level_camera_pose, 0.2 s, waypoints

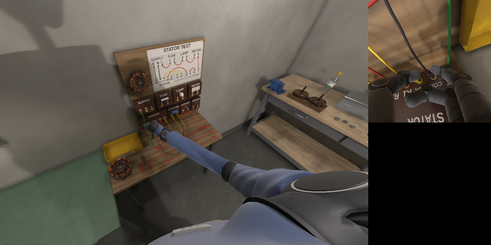R -262 808 742, -27 70 66, -96 -25 -13, 2, tips 0 -32 169, 15 10 178, -15 -25 120. Base. Head -20 45. Camera 931, 0 71 70, 100 0 0
R435702435473570566404475487002t500500500i500500500m500500500 B500500500 E500500

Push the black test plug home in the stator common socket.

R434702436473570566404476487003t500499502i500499497 B500500499 E503500
